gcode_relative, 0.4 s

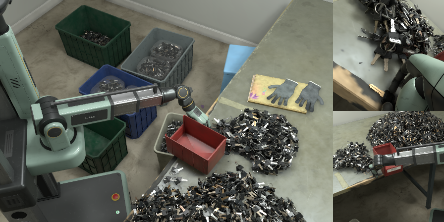R 700 28 -4, -5 -6 -100, 71 -70 0, 10, tips 17 30 106, 18 64 107, 7 45 63, -10 43 56. Camera 366 -1131 1513, 10 65 -75, 98 -20 -5

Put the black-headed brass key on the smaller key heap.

G91 G1 X-3.8 Y7.5 Z25.2 A0.0 B0.0 C0.0 S5.7
M100 (thumb) -0.6 -4.1 1.7
M100 (index) -1.1 2.9 1.7
M100 (ring) 0.0 0.3 1.1
